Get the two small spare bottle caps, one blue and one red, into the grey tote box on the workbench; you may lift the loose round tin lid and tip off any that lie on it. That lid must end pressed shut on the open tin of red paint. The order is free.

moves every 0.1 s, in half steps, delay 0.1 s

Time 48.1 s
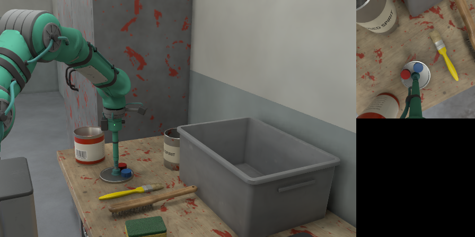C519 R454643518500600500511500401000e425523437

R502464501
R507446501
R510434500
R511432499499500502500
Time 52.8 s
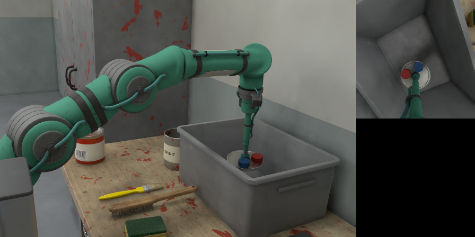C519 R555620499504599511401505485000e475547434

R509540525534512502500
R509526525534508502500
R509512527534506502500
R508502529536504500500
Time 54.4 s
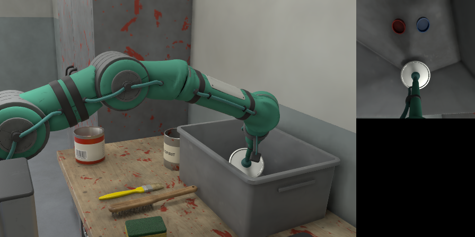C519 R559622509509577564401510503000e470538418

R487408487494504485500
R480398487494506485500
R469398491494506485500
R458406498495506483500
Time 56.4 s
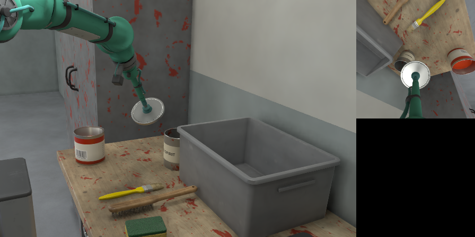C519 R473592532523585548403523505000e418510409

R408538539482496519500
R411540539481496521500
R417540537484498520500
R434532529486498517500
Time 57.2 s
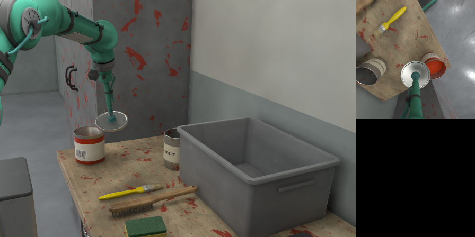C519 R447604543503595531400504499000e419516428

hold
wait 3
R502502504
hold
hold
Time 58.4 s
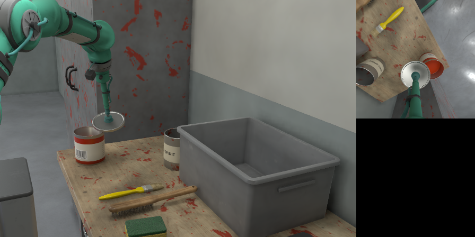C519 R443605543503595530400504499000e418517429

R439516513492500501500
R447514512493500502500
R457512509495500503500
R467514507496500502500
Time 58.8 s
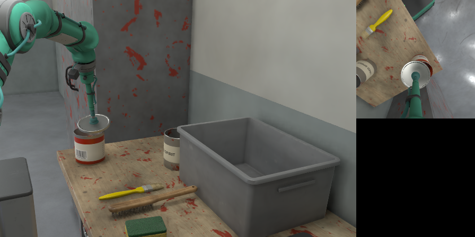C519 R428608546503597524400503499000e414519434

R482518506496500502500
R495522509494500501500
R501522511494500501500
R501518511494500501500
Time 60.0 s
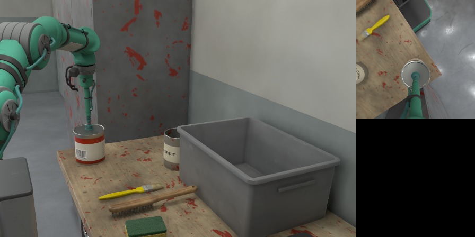C519 R425616550500600502400500499000e415532454

R500520503
R500528503
R500536503
R500546503
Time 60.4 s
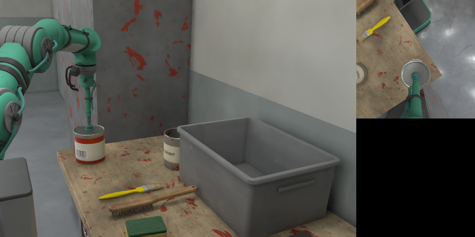C519 R425616550500600501400500499000e415533455

R500554503
R502556504
R502550504
hold
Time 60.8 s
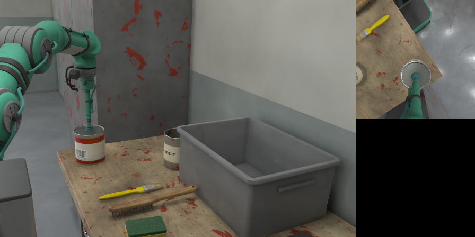C519 R425619550500600502400500499000e415533455

hold
hold
R500532503496500499530
R500524503
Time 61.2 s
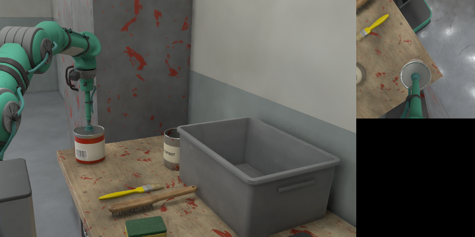C519 R425620550500600502400500499000e415533455

R500516503
R502508504
R502504501
R501496498
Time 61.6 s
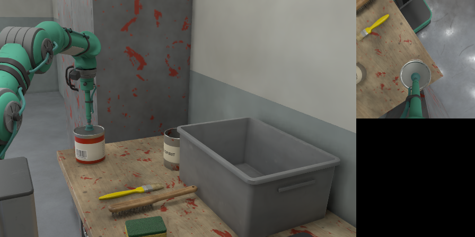C519 R425619551500600501400500499040e415533455

R501472496504500501500
R501450493510500500500
R498438486520500498500
R497436485528500497500
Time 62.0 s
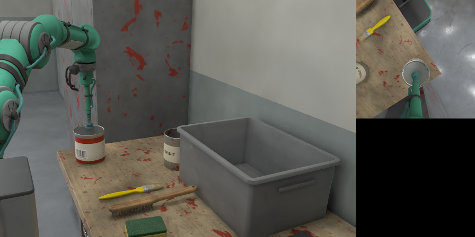C519 R425610550501600509400501499040e414526447

R498440480531500496500
R499448479534500496500
R499452479534500496500
R498454480534500496500
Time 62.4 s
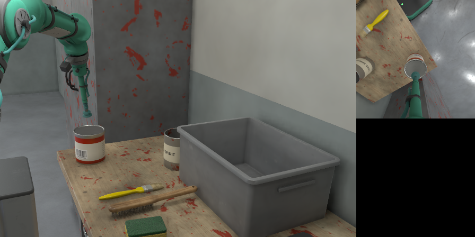C519 R425600546503595531400503499040e412517430

R498460480534500496500
R498464480534500496500
R498470483528500497500
R499478489520500498500
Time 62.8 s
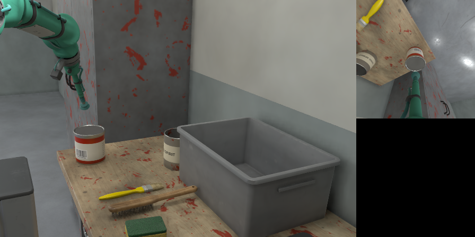C519 R424591541506584554400506501040e410510408

R501490496511500499500
R500496500
hold
hold
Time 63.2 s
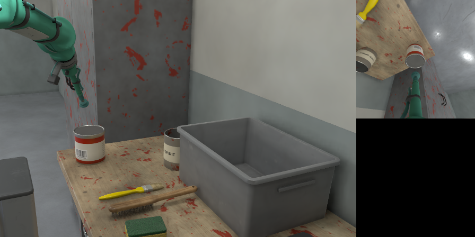C519 R424589541506580560400507501040e409509401

hold
hold
R501498498
R500496497
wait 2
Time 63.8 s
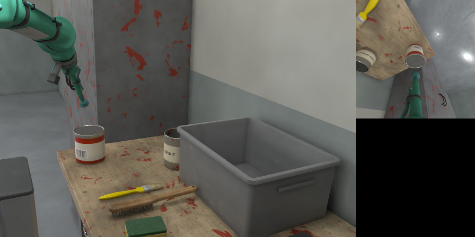C519 R424589540506580560400507501040e409509401

hold
hold
hold
hold
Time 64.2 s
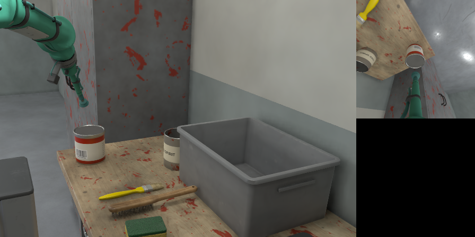C519 R424589540506580560400507501040e409509401

hold
hold
hold
hold
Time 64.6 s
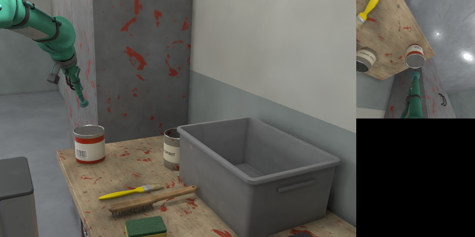C519 R424589540506580560400507501040e409509401

done
